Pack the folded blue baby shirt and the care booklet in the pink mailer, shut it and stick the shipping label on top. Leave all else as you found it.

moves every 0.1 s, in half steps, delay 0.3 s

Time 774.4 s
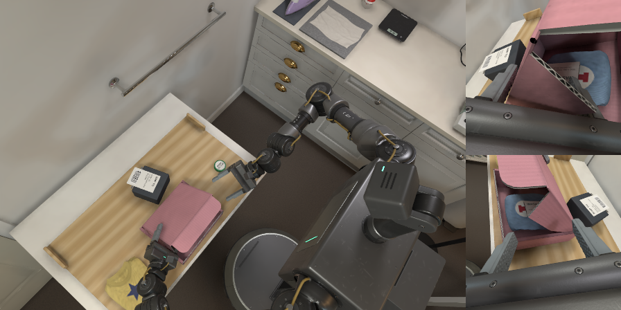C564 R520781348424552462437454563083e609730426 L473796313516537592573559464076e476724206

R456448413520502499500e341394410
R442470408519504498500e344396378
R433496410520508495500
R430518418517510494500
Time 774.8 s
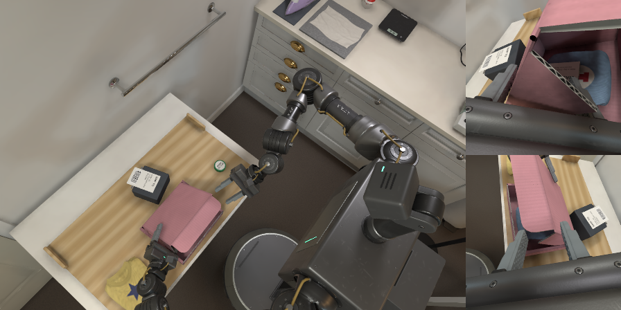C564 R518764336428561466433453557050e587711422 L473796313516537592573559464076e476724206

R439528434514510493500 L500500500
R457526456510508493500
R475516476
R489508492
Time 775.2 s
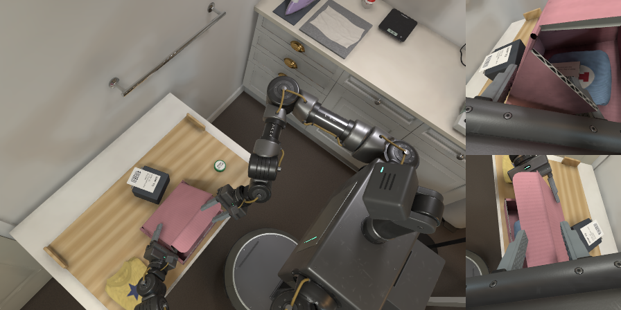C564 R505762318429566477434447553050e559695396 L473796313516536592573559464076e476724206

hold
hold
hold
R500506500
